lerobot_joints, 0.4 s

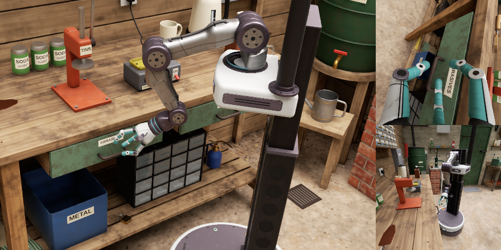R joints -13 100 109 -82 54, 434 89 811, 77 18 -61, 53 -71 47, 41, tips 0 -25 123, 25 14 123, -25 14 123. Torso joints 796. Camera 75 1545 1865, 8 -84 -54, -99 -15 8
{"j1.pos": -13.2, "j2.pos": 100.3, "j3.pos": 108.8, "j4.pos": -81.5, "j5.pos": 54.0, "grip.pos": 34, "thumb_x.pos": 0.0, "thumb_y.pos": -24.6, "thumb_z.pos": 123.1, "index_x.pos": 24.7, "index_y.pos": 14.3, "index_z.pos": 123.0, "middle_x.pos": -24.7, "middle_y.pos": 14.3, "middle_z.pos": 123.1, "t1.pos": 795.9}

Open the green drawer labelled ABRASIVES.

{"j1.pos": -11.9, "j2.pos": 104.1, "j3.pos": 103.9, "j4.pos": -82.1, "j5.pos": 52.5, "grip.pos": 19, "thumb_x.pos": 0.0, "thumb_y.pos": -15.7, "thumb_z.pos": 121.1, "index_x.pos": 13.5, "index_y.pos": 8.0, "index_z.pos": 120.1, "middle_x.pos": -13.5, "middle_y.pos": 8.0, "middle_z.pos": 120.1, "t1.pos": 795.9}
